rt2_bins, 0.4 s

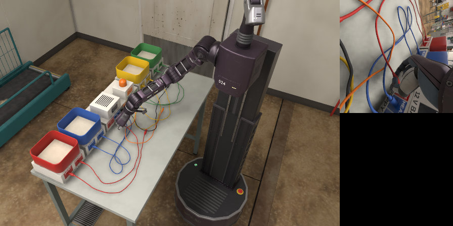R 355 -489 34, -11 -53 -84, 95 18 -24, 1, tips 14 30 91, 16 48 92, 5 38 52, -8 36 47, -18 35 42. Base. Camera 1134 376 1262, -59 -40 -70, -59 80 4

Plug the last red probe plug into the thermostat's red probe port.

0 129 123 124 127 128 130 255 126 119 135 126 136 135 128 128 128 127 129 127 128 129 128 128 128 128
